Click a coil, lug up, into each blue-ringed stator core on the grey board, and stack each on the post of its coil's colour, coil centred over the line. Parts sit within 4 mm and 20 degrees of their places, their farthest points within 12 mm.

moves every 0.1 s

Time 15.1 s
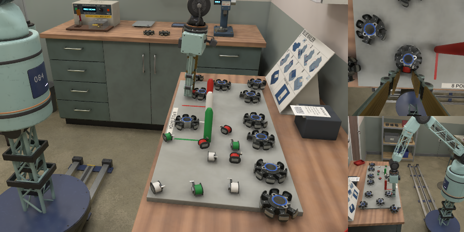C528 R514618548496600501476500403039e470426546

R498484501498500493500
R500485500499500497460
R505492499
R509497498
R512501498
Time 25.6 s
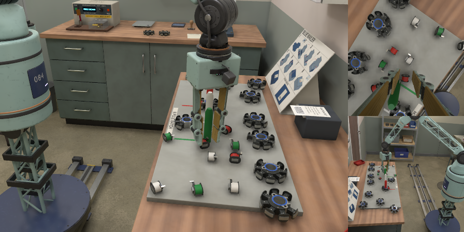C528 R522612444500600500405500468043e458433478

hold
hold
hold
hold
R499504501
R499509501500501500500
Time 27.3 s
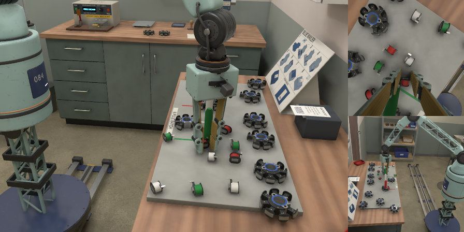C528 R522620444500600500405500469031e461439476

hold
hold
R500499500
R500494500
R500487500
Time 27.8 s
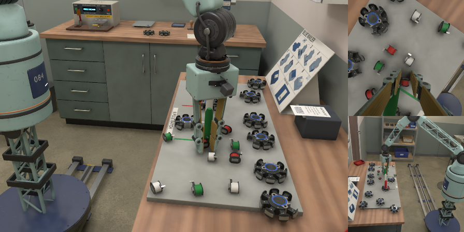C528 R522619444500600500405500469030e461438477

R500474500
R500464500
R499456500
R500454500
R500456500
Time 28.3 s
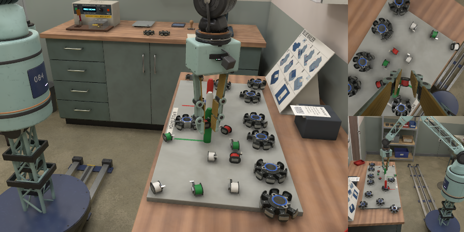C528 R521600444501600499405501469030e453425481

R497461501501501501500
R489472506501503502500
R481482512501506503500
R475494524501509505500
R473502534502511506500
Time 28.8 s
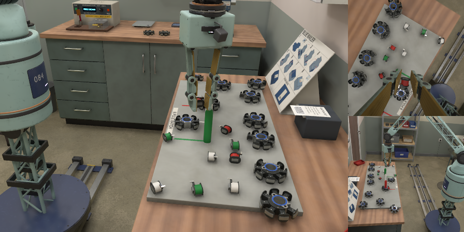C528 R514586449498600501403498477030e446414486

R480512540502512507500
R490521540502511506500
R498534530501507505500
R501542519501504503500
R501542508
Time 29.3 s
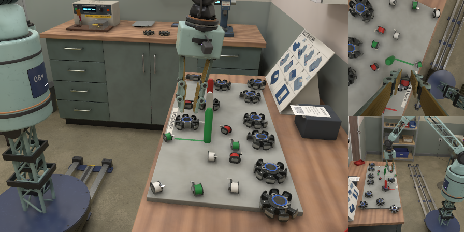C528 R509600466489599503401489493030e455420492

R500536502
R500525500
R500515500
R499506500
R500502500
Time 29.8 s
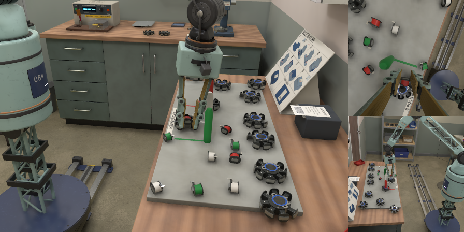C528 R509612467490599504401490494030e460428489

hold
hold
hold
R500504501500500504500
R501507502500499508500
R501508504499499508500
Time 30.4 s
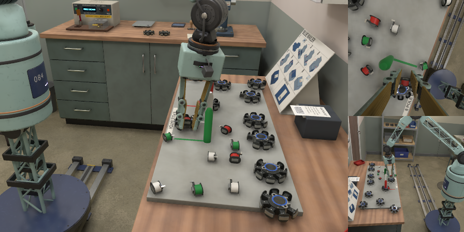C528 R509614467485599504401485493030e462431490

R500506504499500505500
R501504503499500502500
R501503501
R502502501
R503501501500500499500
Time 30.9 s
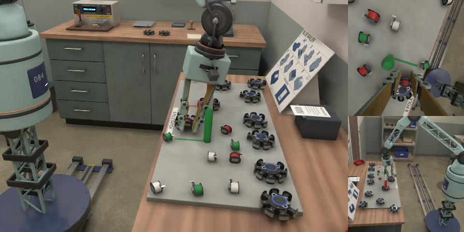C528 R510616469480598503402480493030e466435491

R503501501501500496500
R501501501501500494500
R499501501501501491500
R499501501501501490500
R499502500500500490500
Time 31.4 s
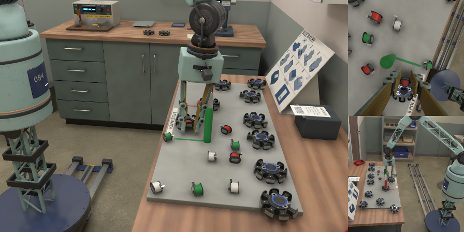C528 R510617469492600503401492493030e462431490

R499504499499500492500
R499505499498500495500
R499504500498500498500
R500504501498500500500
R500502501498500500510
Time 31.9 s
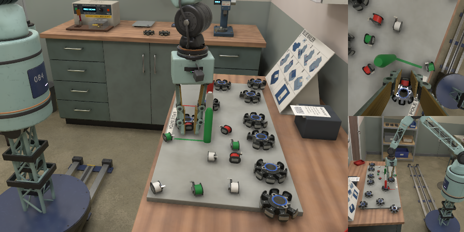C528 R510619469500600501400500493030e461429490

R500500500498500500509
hold
R500499500500500500500
hold
R499494500501500500500
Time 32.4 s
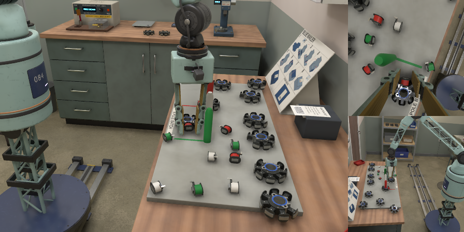C528 R510619469500600499400500493040e461429491

R500489500501501500500
R500485499
R500486500500500500460
R500491505
R499497510
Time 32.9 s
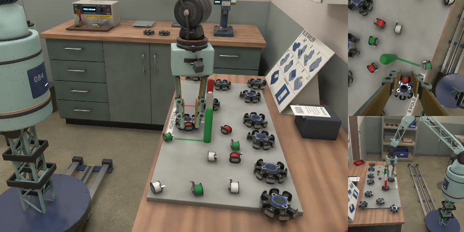C528 R510612470501600500400501494028e458424492

R499501512
R500503510
R500504507
R499507503
R499509502
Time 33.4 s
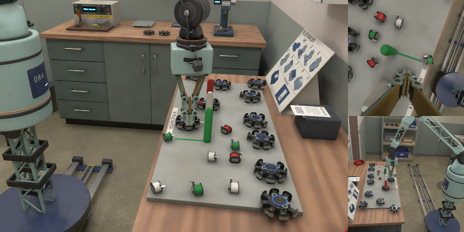C528 R510614474500600499400500494000e459425494

R499509503
R499512505
R498515505
R498516505
R498514504
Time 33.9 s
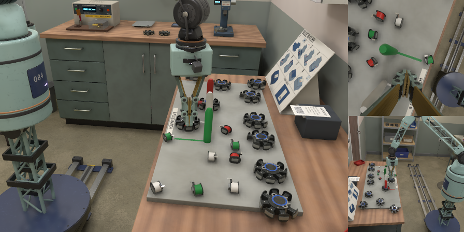C528 R509615474501600500400501494000e460425494

R499506501
R500498499
R500493501
R500489503501500500540
R499488503501500500540
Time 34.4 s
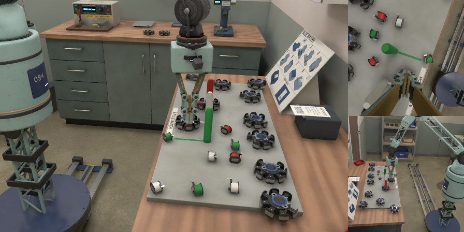C528 R510612475500600499400500494000e458423496

R500486501501500500540
R500475499500500500540
R500464500500498500540
R499459503500492500540
R500462505500485501540
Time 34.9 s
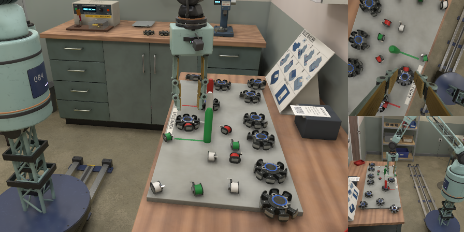C528 R509597476501600500401501489062e451412499

R500473508500476501537
R500484511501468501500
R500496512501465501500
R500504512500466501500
R499513509500473500500
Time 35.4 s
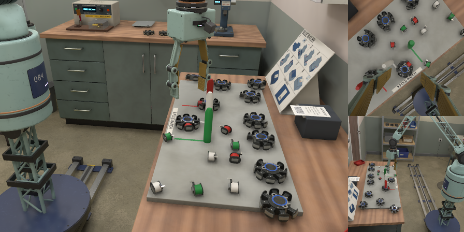C528 R509590481500600500422500438099e447407503

R500521506500482500500
R500531503500491500500
R500537502
R499535500
R500529499
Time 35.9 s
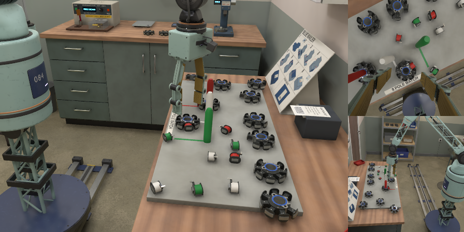C528 R509606483500600500434500425099e456417502

R500520500
R500513500
hold
R500501500
hold
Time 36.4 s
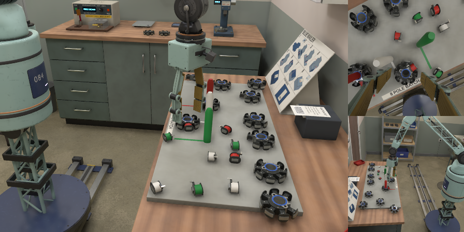C528 R509612483500600500433500425099e459422500

hold
R500504500
R500509501
R500515501
R500517500
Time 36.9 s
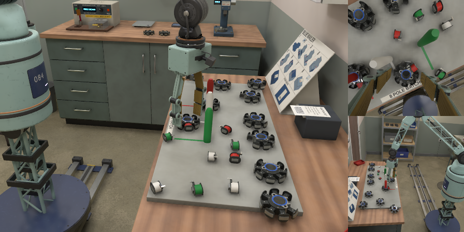C528 R509617483500600500433500425099e461424500

R500514500
R500508500500500500460
R500503500500500500460
R500501500500500500460
hold
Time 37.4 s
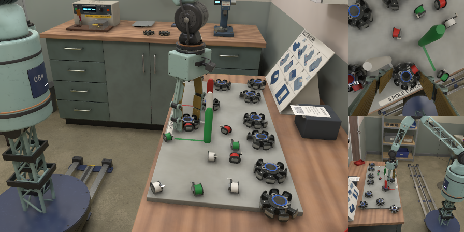C528 R509620483500600500433500425087e463428499

R500500500500500500460
R500500500500500500490
R500500500500500499490
R500500500500500499490
R500499500
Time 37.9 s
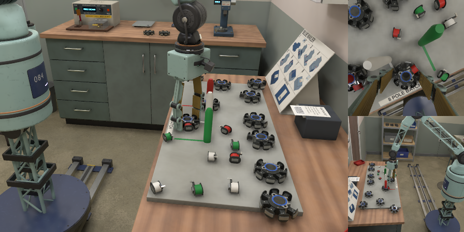C528 R509620483501600500433501426086e463427499

R500493500
R500485501
R499470505500504500500
R498458511500511501500
R497450522500521501500
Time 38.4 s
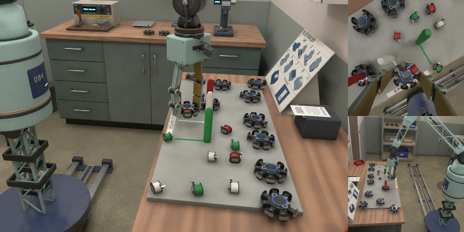C528 R508606486501600500425500434086e457418503

R499450532500530501500
R501459535501534501500
R504468533501535501500
R508478531501535501500
R512486530501536501500
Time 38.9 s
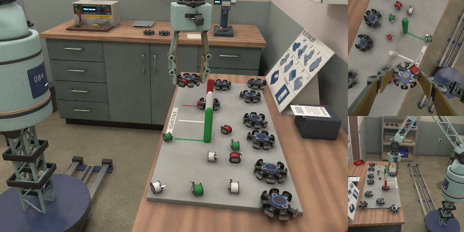C528 R510587504500600499400500492086e448404517

R516494528501536500500
R520499524501536499500
R523499522501536499500
R526499520501535499500
R530501518501535499500
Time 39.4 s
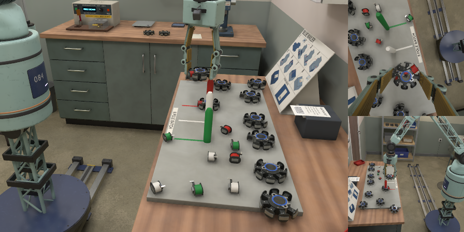C528 R522587516499600500417499556086e453407526

R530503515501532499500
R524505510500524499500
R516505505500514498500
R507503502500506498500
hold
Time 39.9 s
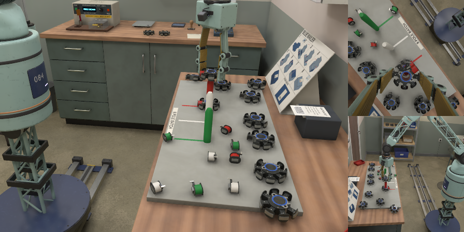C528 R532589520500600500439500579086e458413529

hold
hold
R500500500
R500505500
R500511500500501500500
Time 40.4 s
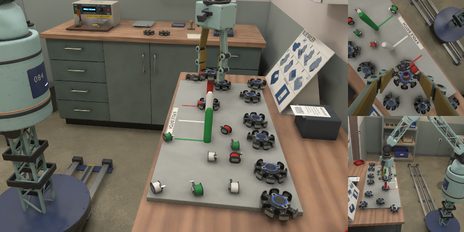C528 R531590520500600500439500579086e458413529

R501521500
R500530500
R500537500
R500537500
R500531500
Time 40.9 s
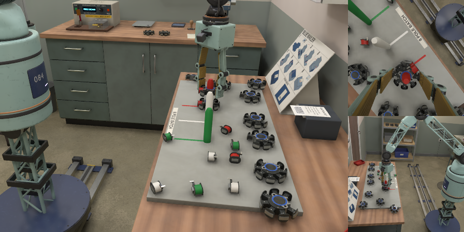C528 R532608520499600500439500580086e467423528

R500524500
R499515500
R499509500500500499510
R500503500500500500509
hold
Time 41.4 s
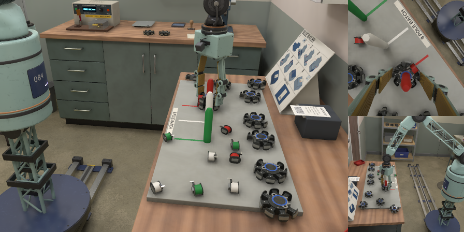C528 R532614520500600500439500580096e470428527

hold
R499498500
R500493500
R500485500
R498471499
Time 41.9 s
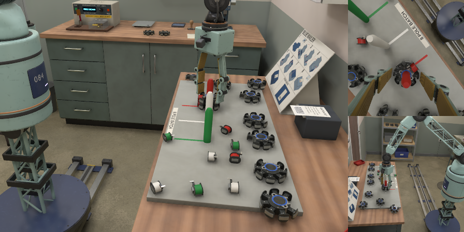C528 R531609520500600500439500579095e469426527

R495459496500500500460
R488454488500501500460
R478458479500502501460
R467470468501504501460
R459482458501505501472
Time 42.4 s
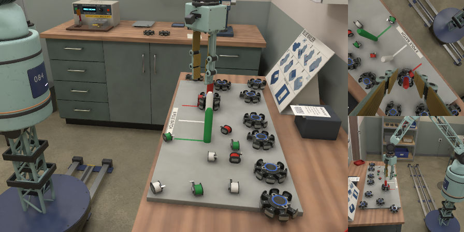C528 R520589509501600500443500582049e454409523

R456494451500505501500
R457503448500505502500
R460514445500506502500
R463523443499506502500
R466533444499505502500
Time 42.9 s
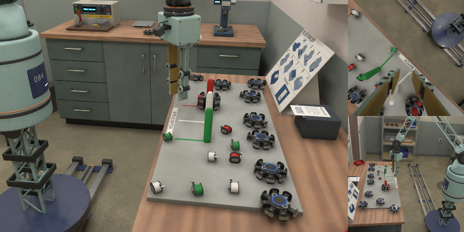C528 R499595480501600501451499587043e445406503

R470537446499505501500
R474537448498505501500
R478533454498504501500
R485524467498503501500
R491516478
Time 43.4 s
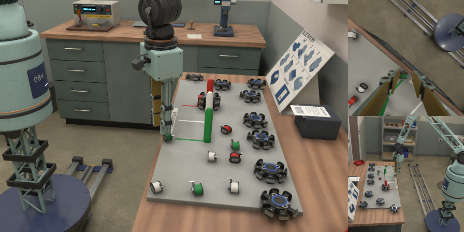C528 R487611458500600502458498591043e446417481

R497507490
hold
hold
hold
R500505500499501500500
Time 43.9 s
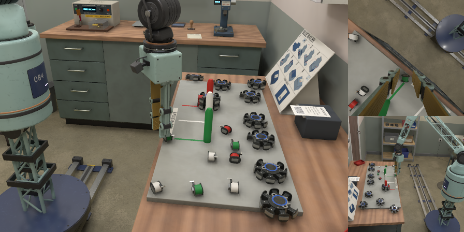C528 R487612456500600500458500591043e447418479

R500509501
R500515501
R500517500
R500514500
R500509500500500500460
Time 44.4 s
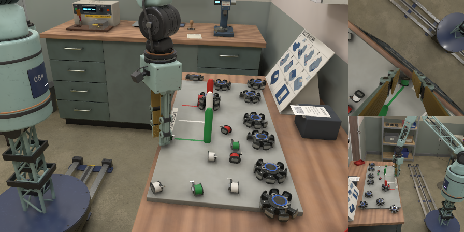C528 R487619457500600500458500591043e450424478

R500503500500500500460
R500501500500500500460
hold
R500500500500500499467
hold
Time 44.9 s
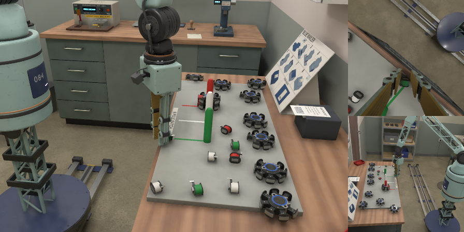C528 R487620457500600500458500591030e451424477

R500499499500500500500
hold
R500499500
R501494499
R504487496500501500500
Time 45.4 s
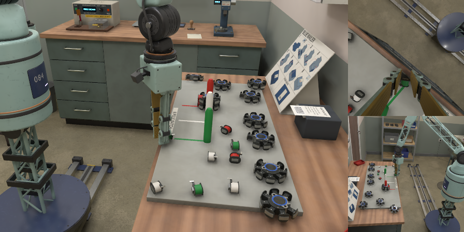C528 R487618456500600500458500591030e450424477

R511478487501502500500
R521475477502502500500
R533481469502503500500
R543491466502505500500
R550498469502506499500
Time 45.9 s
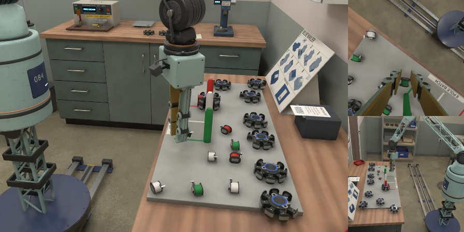C528 R503609442499600504465496593030e448424474

R554501476502505498500
R556501488501505497500
R557502500501506497500
R558501512501506498500
R557501522501506498500
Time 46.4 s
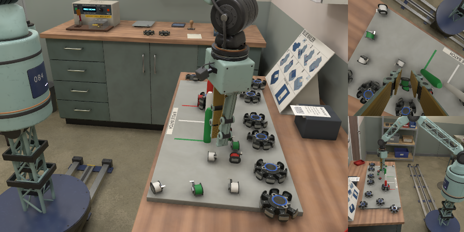C528 R533608440499600508474492596030e459439473

R552503529501505498500
R543504531502504497500
R531508525502503497500
R519510517
R509507509
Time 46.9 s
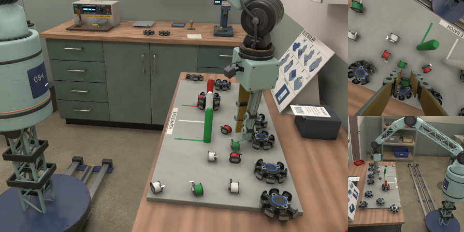C528 R550612452501599510480490597030e469449481

R503503503
hold
hold
hold
hold
R500500501
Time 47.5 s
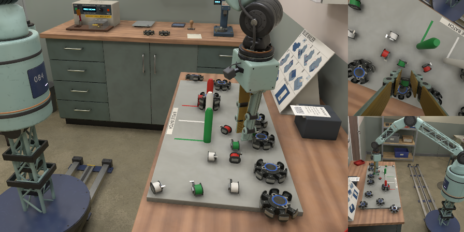C528 R551612452502599511480490597030e469449481

hold
R500500501
hold
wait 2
R500504500504499500500
R501508499507498501500
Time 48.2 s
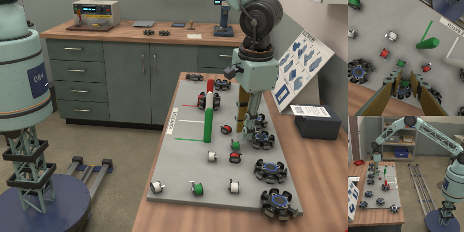C528 R550612453502599512479489597030e470450480

R503509499508499501500
R504506500506500501500
R502504500
R501503499
R501502498
